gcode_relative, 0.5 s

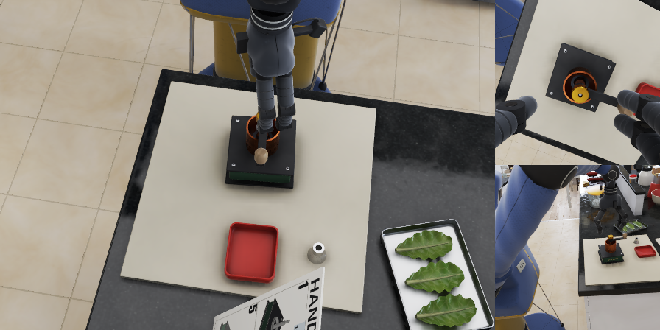R 616 72 203, 0 -1 -100, 94 35 0, 90, tips 0 -58 177, 15 55 178, -15 55 178. Camera 1299 131 1122, -51 -6 -86, -15 99 2

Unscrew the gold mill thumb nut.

G91 G1 X-0.2 Y1.0 Z-17.6 A0.0 B0.1 C-1.3 S75.1
M100 (thumb) 0.0 6.3 0.0
M100 (index) 0.0 -7.2 0.0
M100 (middle) 0.0 -7.2 0.0
